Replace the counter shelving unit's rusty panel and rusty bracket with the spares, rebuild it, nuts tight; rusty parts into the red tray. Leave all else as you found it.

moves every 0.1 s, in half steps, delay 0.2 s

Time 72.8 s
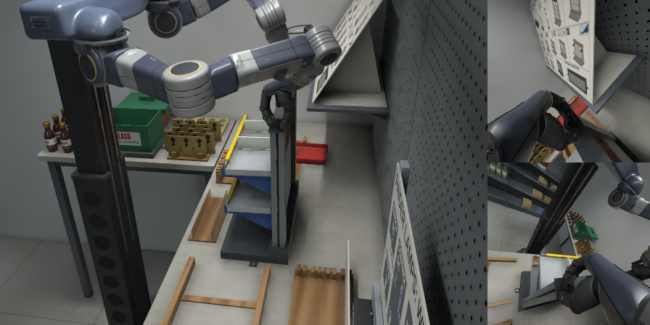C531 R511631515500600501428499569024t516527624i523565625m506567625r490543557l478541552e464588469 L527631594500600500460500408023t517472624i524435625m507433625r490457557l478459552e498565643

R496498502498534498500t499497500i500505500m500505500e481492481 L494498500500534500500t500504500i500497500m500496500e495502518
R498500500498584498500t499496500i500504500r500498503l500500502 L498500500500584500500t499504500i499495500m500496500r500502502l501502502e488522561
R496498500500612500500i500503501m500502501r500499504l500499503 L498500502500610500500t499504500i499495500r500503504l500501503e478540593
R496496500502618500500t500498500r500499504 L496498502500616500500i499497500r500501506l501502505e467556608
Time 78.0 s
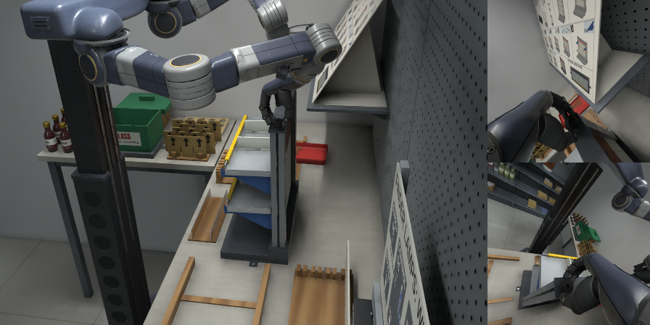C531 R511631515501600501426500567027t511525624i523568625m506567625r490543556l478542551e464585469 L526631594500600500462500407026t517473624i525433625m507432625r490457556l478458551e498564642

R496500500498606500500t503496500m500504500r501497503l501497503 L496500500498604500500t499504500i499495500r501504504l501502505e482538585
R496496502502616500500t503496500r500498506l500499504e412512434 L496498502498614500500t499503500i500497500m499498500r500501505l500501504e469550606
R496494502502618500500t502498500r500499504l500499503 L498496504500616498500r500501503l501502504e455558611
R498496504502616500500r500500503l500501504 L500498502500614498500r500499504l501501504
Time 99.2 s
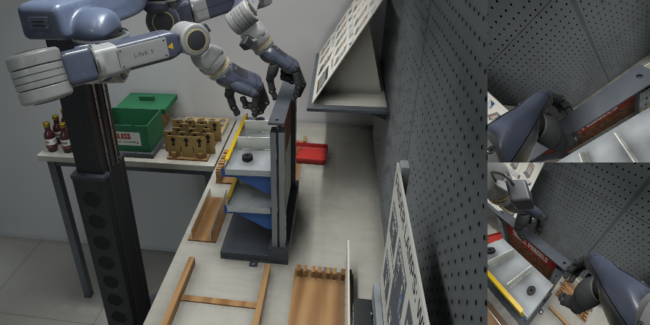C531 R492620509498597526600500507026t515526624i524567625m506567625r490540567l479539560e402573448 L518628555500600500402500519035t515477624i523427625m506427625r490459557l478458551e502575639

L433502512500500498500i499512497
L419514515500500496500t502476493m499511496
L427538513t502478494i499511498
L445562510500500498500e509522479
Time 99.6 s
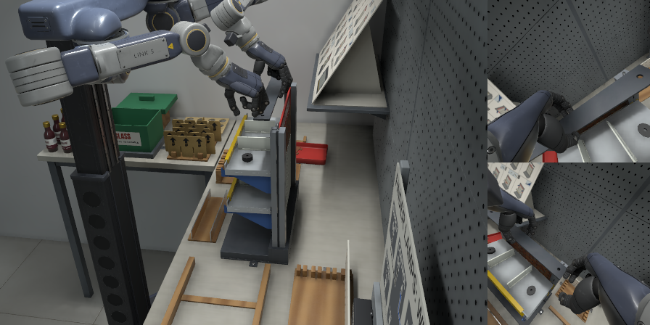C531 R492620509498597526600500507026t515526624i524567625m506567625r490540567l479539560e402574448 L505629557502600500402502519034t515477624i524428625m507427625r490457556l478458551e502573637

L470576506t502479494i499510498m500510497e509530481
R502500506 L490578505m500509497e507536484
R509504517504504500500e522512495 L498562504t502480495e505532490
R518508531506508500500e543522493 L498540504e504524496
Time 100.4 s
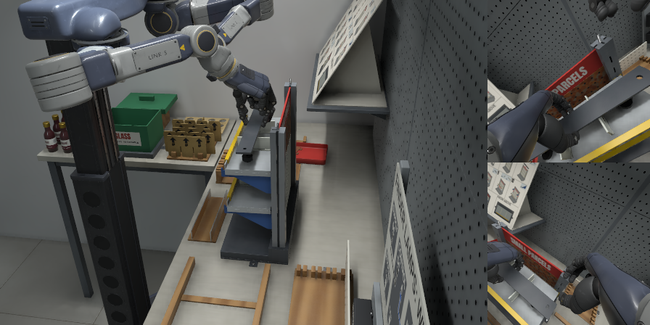C531 R500623519501594533600499499026t515526624i524567625m506567625r490540567l479539560e416575448 L498650558503600500402503519035t515477624i524427625m507427625r490457556l478458551e504583632

R555524578516520499500
R549522571514518497500
R536516557510514497500
R524510538508510499500
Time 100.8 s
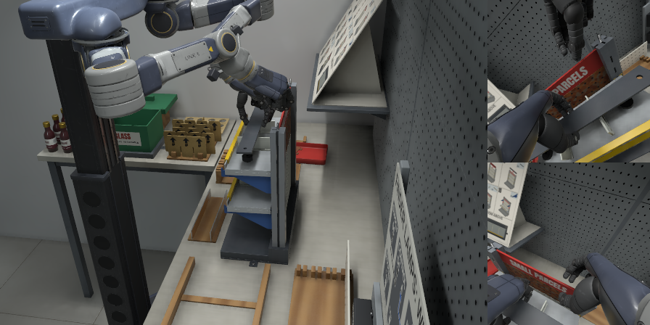C531 R513628536507590543599499486026t515526624i524567625m506567625r490540567l479539560e438582452 L498650558503600500402503519035t515477624i524427625m507427625r490457556l478458551e504583632

R511502519
hold
hold
hold
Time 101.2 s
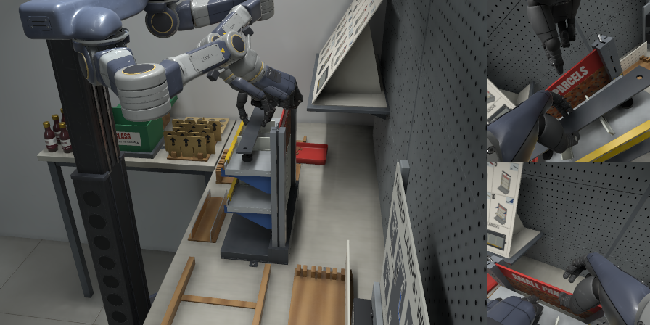C531 R517630541509588546598500481026t515526624i524567625m506567625r490540567l479539560e445585455 L498650559503600500402503519035t515477624i524427625m507427625r490457556l478458551e504582632

R498500502
L498498502
L498498500
hold
hold
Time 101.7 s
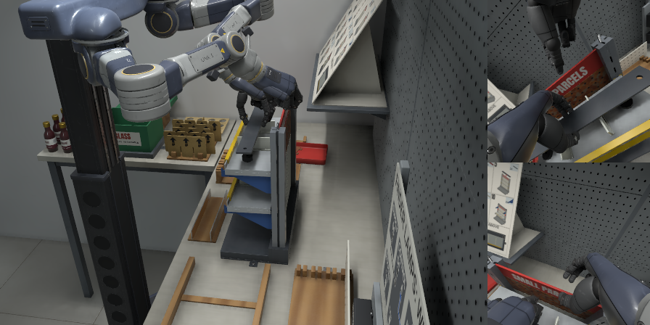C531 R517630541509588546598499481026t515526624i524567625m506567625r490540567l479539560e445585455 L498650558503600500402503519035t515477624i524427625m507427625r490457556l478458551e504583632

hold
R496512502e502500502 L498506502498500500500
R496528502 L496514502
R498536500 L496516504498498500500
R498538500 L496514504
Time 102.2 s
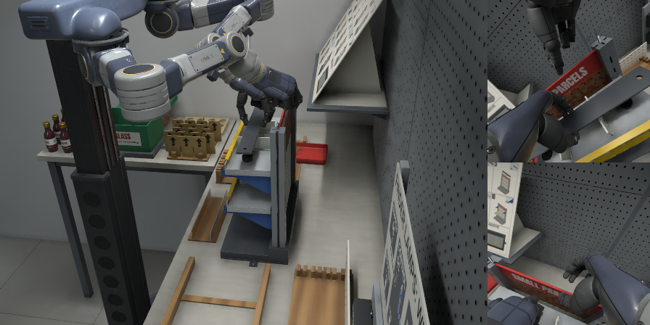C531 R516632541509588546598499481026t515526624i524567625m506567625r490540567l479539560e445586455 L498651558503600499402503519035t515477624i524427625m507427625r490457556l478458551e504584632

R498534502 L496508502
R496526502
R496514502 L498498502500500498500
hold
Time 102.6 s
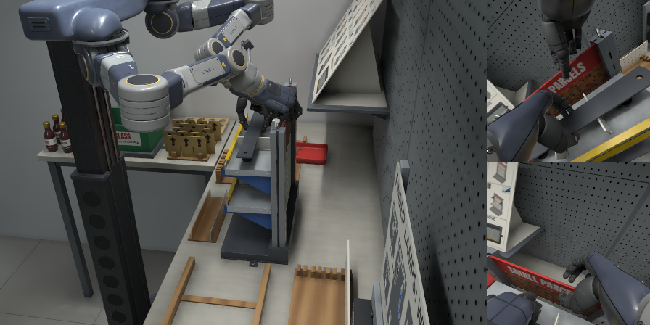C531 R516640541509588546598499481026t515526624i524567625m506567625r490540567l479539560e445592454 L498654558503600499402503518035t515477624i524427625m507427625r490457556l478458551e504586632

hold
Rt500504500i500497500m500496500 L498500502t502485496i499507498m499507498
Rt500505500i500496500m500495500 Lt501495499i500503499m500502499
Rt500505500i500496500m500495500 Lt500501500i500499500m500499500
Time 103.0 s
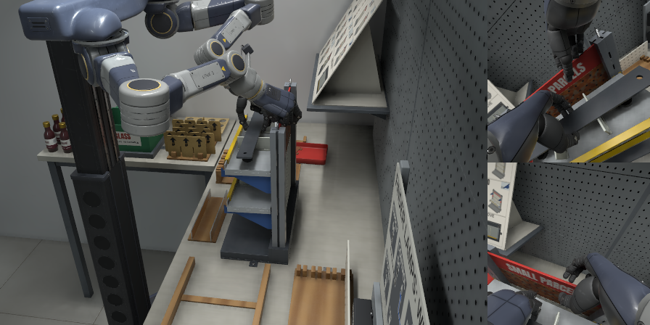C531 R516641541509588546598499481026t515526624i524567625m506567625r490540567l479539560e445592454 L498654558504600499402504518035t515477624i524427625m507427625r490457556l478458551e505586631

Rt500504500i500496500m500495500 Lt500502500i500498500m500498500
Rt500504500i500496500m500495500 Lt500503500i500497500m500497500
Rt500504500i500496500m500495500 Lt500504500i500496500m500496500
Rt500504500i500496500m500495500 Lt500507500i500495500m500494500r500502504l500502504
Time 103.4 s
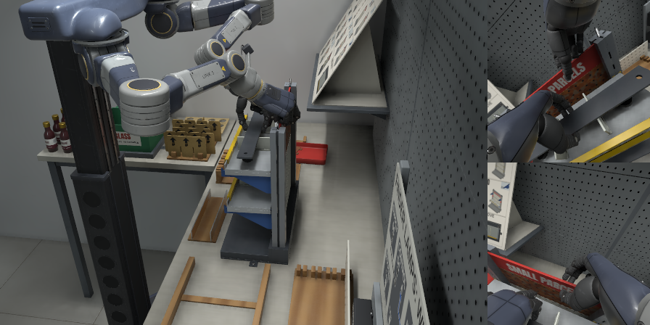C531 R516641541509588546598499481014t515532624i524562625m506560626r490540567l479539560e445592454 L498654558504600499402504518039t516479624i524425625m506425625r490457556l478458551e505586631

Rt499504500i500496500m500495500 Lm500497500r500501504l500501503
Rt499504500i500496500m500494500 Lm500498500r500502507l501502505
Rt500505500i500495500m500500499 Ll500500503
Rt500500499i500495500 Lr500500503l500500503
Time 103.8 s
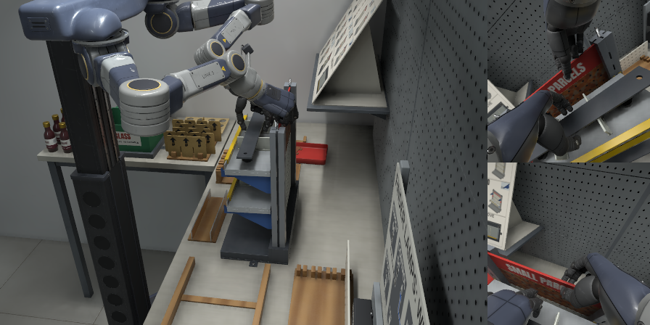C531 R516641541509588546598499481004t515537625i524557625m506555626r490540567l479539560e445592454 L498654558504600499402504518051t515486624i524420625m506420625r490458560l478460554e505586631

Rt500502499i500499500m500497499 Lr500500502l500500502
Rt502520492i498492496m499487495r500500498l500500498 Lr500500502
Rt505537482i496483492m498480490r500500497 Ll501500501
Rt507546470i494477487m497476484r500500497l501500497 Lr500500501l501500501
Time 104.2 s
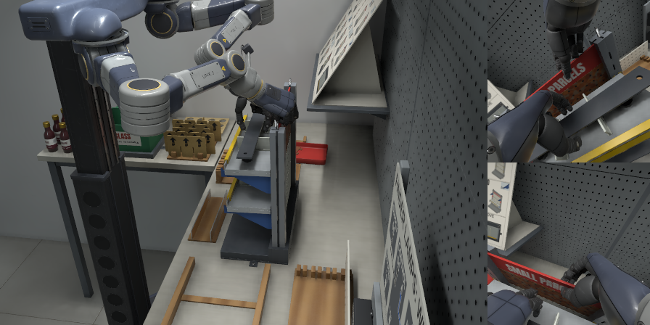C531 R516641541509588546598499481002t515538624i524555626m506555626r490540567l479539560e445592454 L498654558504600499402504518052t516487624i524420625m506419625r490459564l478460558e505586631

Rr500500497
Rm497476484r500500497l501501498 Ll500501501
Rt507544471r500500497l501500498
Rr500500497l500500498
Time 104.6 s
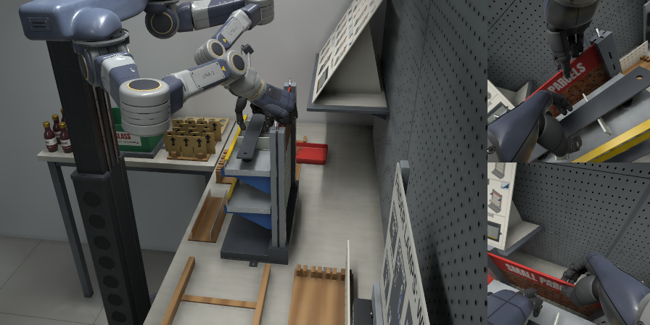C531 R516641541509588546598499481000t515540624i524553625m507553626r490540563l479539557e445592454 L498654558504600499402504518052t516487624i524420625m506419625r490459566l479460559e505586631

R496496502 L498496502
R496482502r500501497l500500498e504482500 L496484502
R496464502 L494468504
R496452502r500501498l500501498 L492454503e497474508
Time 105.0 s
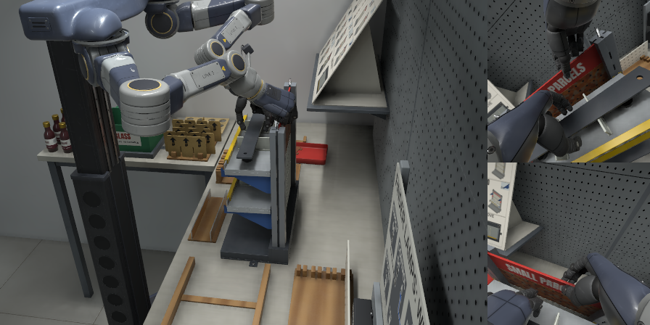C531 R516640541509588546598499481000t515540624i524553625m506553626r490540560l479540554e445591454 L498653558504600499402504518052t516487624i524420625m506419625r490459566l479461559e504585631

R496448502 L492448505t499496500i500504500m500504500e495470510
R496444504 L493450510t499488500i500512500m500512500e495470518
R498446500r500501499l500501499 L495456516t500488500i500512500m500512500
R507450490e492470499 L497462520t500499500i500501500m500501500
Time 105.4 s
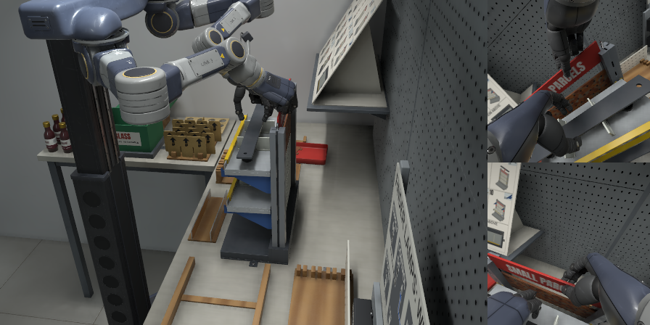C531 R516630541510588546598499481000t515540624i524553625m506553626r490541557l478541552e444584454 L497643559504600499402504518047t515485624i524422625m506422625r490459566l479461559e504578633

R516454477 L499464522t501488497i499505499m500505498r500500499l500500499
R529460452m497475484r499501499 L498466524t500498500i500503500m500504500r500500501l501500500
R535466426 L498468524t500498500m500504500r500500501
R520478407e449516477 L499470522t501492498i499504499m500504499r500500499
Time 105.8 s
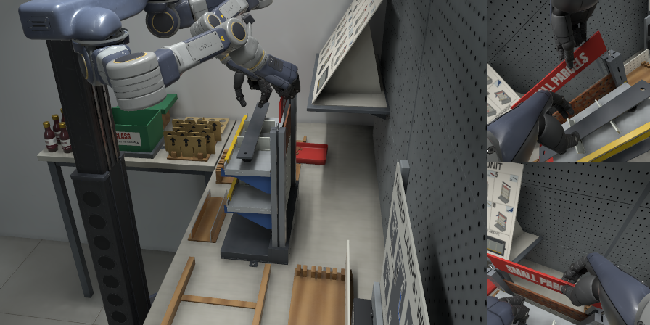C531 R519619537509588546598499481000t515540624i524553625m506553626r490542556l478542551e441579453 L497635563504600499402504518026t515472623i524432625m506431624r490460565l478461559e502575639

R499490396e437522476 L499474518t503473491i498513496m499512495r500500497l500500498
R485494395e429530475 L497484512t500497500i500502500m500502500r500500499l499500500
R481496396e435532482 L498494504t500493498i500504499m500504499r500500499l500499498
R481498396e443528488 L508502495t498517505i501492502m500493503r500500502l500500501
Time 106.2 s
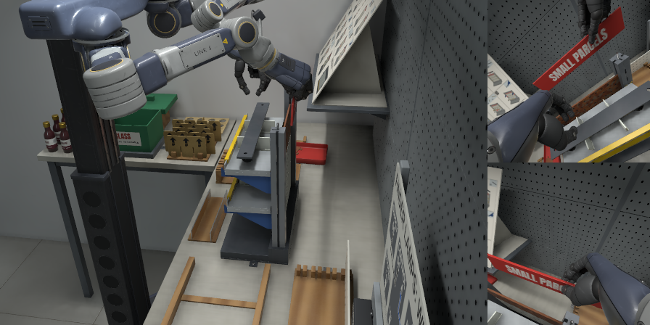C531 R522616516509588546598499481000t515540624i524553625m507553626r490543556l478542551e427584448 L497629567504600499402504518001t517457619i522441623m506441622r490460564l479461558e500572645

R483498397e450528493 L525506486500500502500t499512503
R485498397e458528495 L544510475e505508492
R485498399500500502500e466526498 L558514466500500502500e507510484
R483498401e474520498 L567522460e510514477
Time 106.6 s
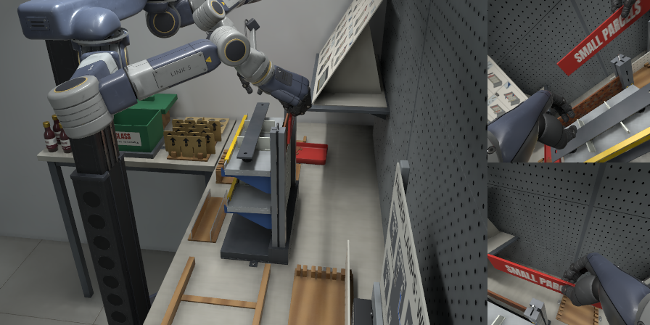C531 R518615492510588546598499481000t515540624i524553625m507553626r490543556l478542551e415590446 L501630565503600499402503518021t515470624i523434625m506435625r490460566l479461559e500573644

R482498409e480518501 L565530462500502502500
R487498429e488512499 L550544473
R489498453e498504500 L533558486
R493496482 L516552497
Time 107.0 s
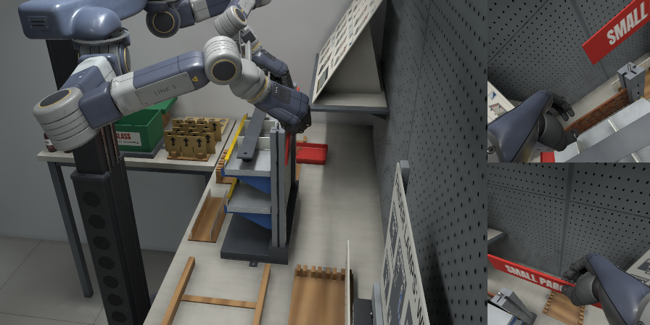C531 R515615471509588547598500481000t515540624i524553625m507553626r490543556l478542551e409594446 L515635556501600500402501519023t515472624i524434625m506434625r490460566l479461559e503578639

R498494498 L508534503
Rt508544472m497475483r500501500 L500520504
hold
hold
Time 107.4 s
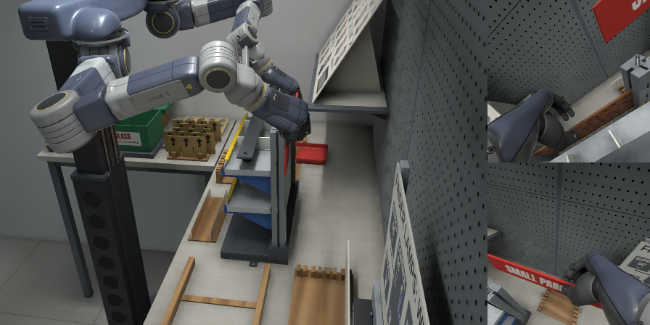C531 R515615466509588546598500481000t515540624i524553625m507553626r490543556l478542551e409594446 L519646555501600499402501519023t515472624i524434625m506434625r490460566l479461559e503583638

hold
hold
L500510504
L500520504
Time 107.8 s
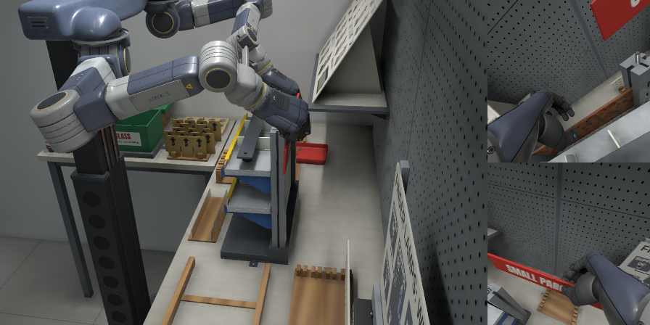C531 R515615466509588546598500481000t515540624i524553625m506553626r490543556l478542551e409594446 L519646554501600499402501519023t515472624i524434625m506434625r490460566l479461559e503583638

L498526504500498500500
L498528502
L498528502
L498522502500500498500e501506492
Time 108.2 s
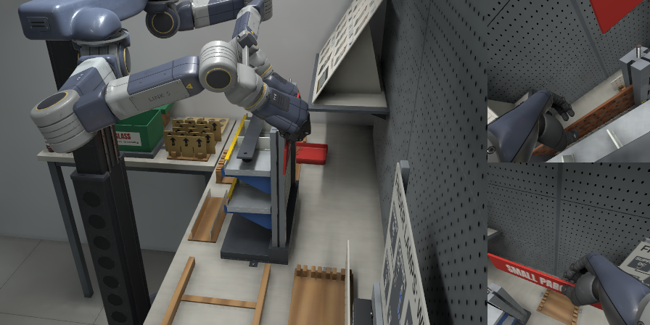C531 R515615466509588546598500481000t515540624i524553625m506553626r490543556l478542551e409594446 L519651555501600500402501518023t515472624i524434625m506434625r490460566l479461559e504587637

L498512504
hold
hold
Lt500496500i500503500m500503500
